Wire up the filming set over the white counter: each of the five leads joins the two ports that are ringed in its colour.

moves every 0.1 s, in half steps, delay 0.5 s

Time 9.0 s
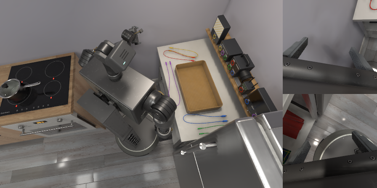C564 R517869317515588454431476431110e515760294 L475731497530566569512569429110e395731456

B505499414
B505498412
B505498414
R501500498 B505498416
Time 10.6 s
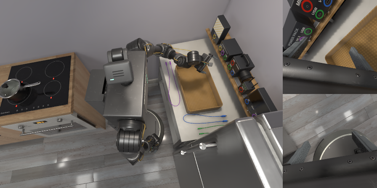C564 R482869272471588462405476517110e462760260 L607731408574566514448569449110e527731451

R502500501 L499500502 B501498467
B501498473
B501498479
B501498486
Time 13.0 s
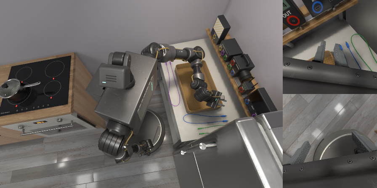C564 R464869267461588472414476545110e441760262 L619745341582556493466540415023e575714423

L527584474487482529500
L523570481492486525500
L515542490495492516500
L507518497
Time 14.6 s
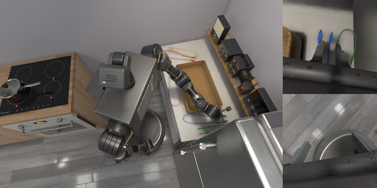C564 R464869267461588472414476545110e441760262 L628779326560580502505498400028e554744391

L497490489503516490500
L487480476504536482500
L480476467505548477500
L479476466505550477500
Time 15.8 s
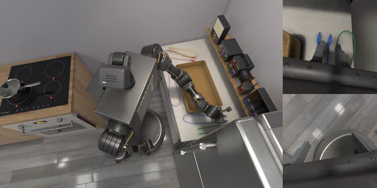C564 R464869267461588472414476545110e441760262 L628777325565576498496500400028e555743393

L536546498500506500500
L540558499500506500500
L533554499500506500500
L522544499
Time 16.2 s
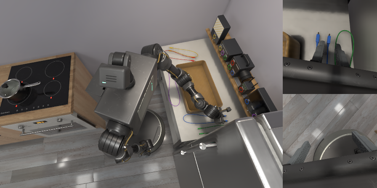C564 R464869267461588472414476545110e441760262 L628777324565576497496500400028e555743393

L513536498
L507532500
L506530501
hold
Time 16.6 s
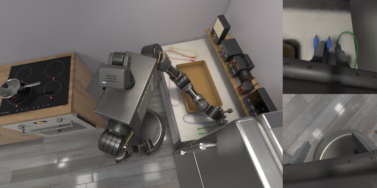C564 R464869267461588472414476545110e441760262 L634786324565576495493500400028e553744390

L500506500
hold
hold
L500504500500500500472
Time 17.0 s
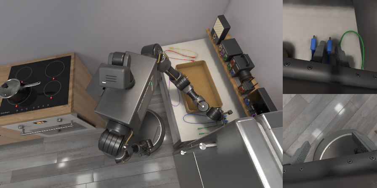C564 R464869267461588472414476545110e441760262 L637794324565576495492500400028e552745386

hold
hold
hold
hold
hold
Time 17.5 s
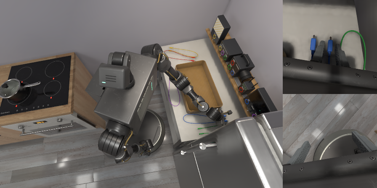C564 R464869267461588472414476545110e441760262 L637794324565576495492500400028e552745386

hold
L489474498
L477444495500502500500
L464416485500510493500
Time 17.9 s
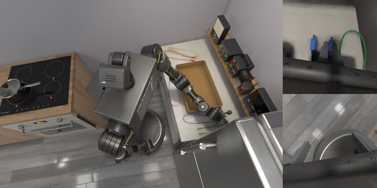C564 R464869267461588472414476545110e441760262 L637794324565575495492500400010e552745386

L459414475499520486500
L462430463498534476500e519486554
L469450455498544468500
L472464450498548464500
L472466450496550465500
L467468450496550465500
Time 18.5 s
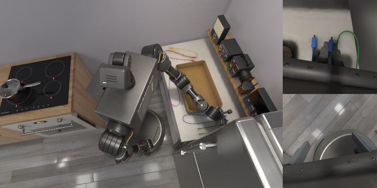C564 R464869267461588472414476545110e441760262 L633785323566574493489500401010e552745390

L464468452497550466500
L464470455501550468500
L462474458503552469500
L460480462507554469500
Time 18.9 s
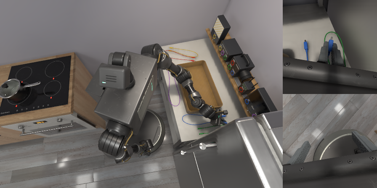C564 R464869267461588472414476545110e441760262 L626773313576558471461505408010e557741402

L457484467509554473500e528466531
L457488471515552476500e537458527
L456492476518552478500
L454498479524552480500
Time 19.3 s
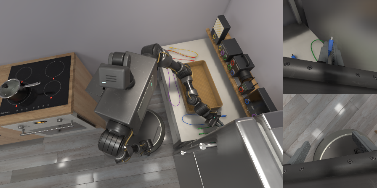C564 R464869267461588472414476545110e441760262 L619767304573541445435516426010e558738409

L453502485526552481500
L451506492528552484500
L451510496530552485500
L452514501530552490500
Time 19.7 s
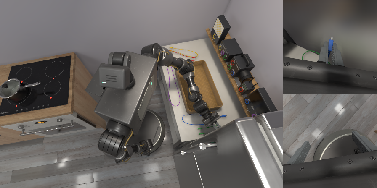C564 R464869267461588472414476545110e441760262 L610764298556534425418535455010e564731414

L453518504530552493500
L453522511530554497500
L452522513529554502500
L453526520531554507500e542442458
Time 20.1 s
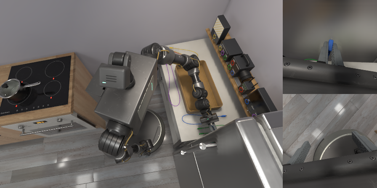C564 R464869267461588472414476545110e441760262 L601764295532543415414550492010e572722416

L452528525530554509500e539444447
L455530529530552511500
L455532531529552513500
L455530531530550516500
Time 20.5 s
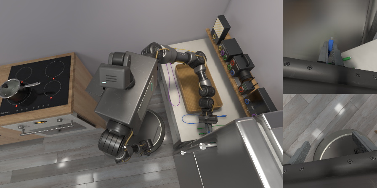C564 R464869267461588472414476545110e441760262 L592768296505558419421552532010e579712413

L456530534529550518500
L457530537529552518500
L458530538529552518500
L461530533528546515500
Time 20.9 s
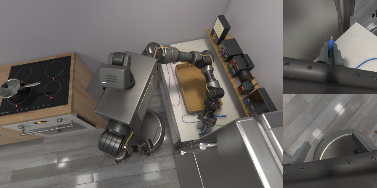C564 R464869267461588472414476545110e441760262 L583773301478570433434540563010e585704405

L466534529525540513500
L479540520516528508500
L490544508508514502500
L498546503502506501500
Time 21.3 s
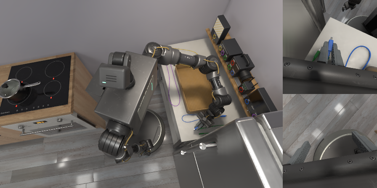C564 R464869267461588472414476545110e441760262 L574780309447577463460516590010e588697383

L499542502500502500500
L500526500
L500512500
hold
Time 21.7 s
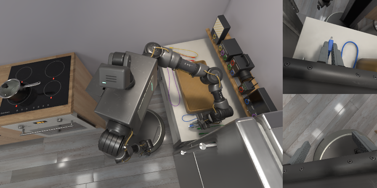C564 R464869267461588473414476545110e441760262 L568787313436576488482500598010e585697365

hold
hold
L500500500500500500515
hold
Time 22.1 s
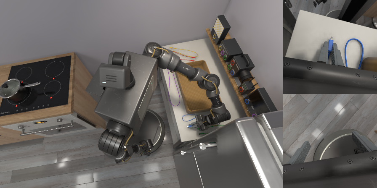C564 R464869267461588472414476545110e441760262 L568793314435576490484500599010e582701361

hold
hold
hold
hold
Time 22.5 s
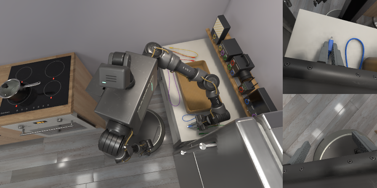C564 R464869267461588472414476545110e441760262 L568794314435576489484500599010e582701361

L503486499
L509462501
L515442502
L517436503
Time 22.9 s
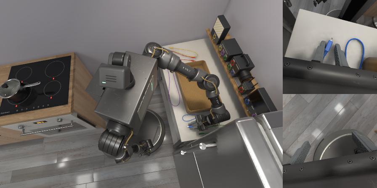C564 R464869267461588472414476545110e441760262 L568794314435576489484500599025e582701361

L512450503
L506472501
hold
hold
